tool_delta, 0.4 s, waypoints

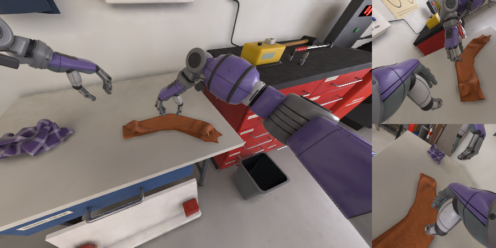R -63 336 389, -1 100 0, -100 -1 1, 44, tips 15 17 124, 21 76 125, 4 76 125, -13 76 122. L -291 230 367, 6 100 7, -71 9 -70, 35, tips 15 -21 124, 21 -72 125, 4 -72 125, -13 -73 121. Base. Head 0 46. Camera 499, 0 72 70, 100 0 0

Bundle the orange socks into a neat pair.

R508493534500500500495t500505500i500497500m500497500r500496500 L500500500501498500499t500500500i500499500m500500500r500500500 B500500500 E500500
